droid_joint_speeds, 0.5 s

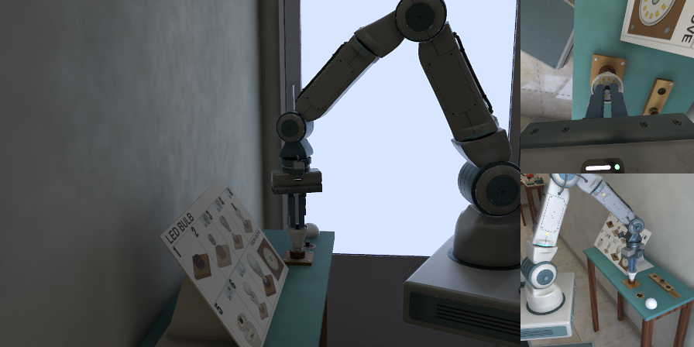R joints -34 19 -18 119 9 43 62, 456 130 855, -1 0 -100, 79 62 0, 9. Torso joints 410. Camera -215 1297 1276, 54 -81 -22, -84 -55 -3

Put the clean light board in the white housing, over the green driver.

[0.00, 0.01, 0.00, 0.00, 0.00, -0.01, 0.00, 0.94, 0.000]
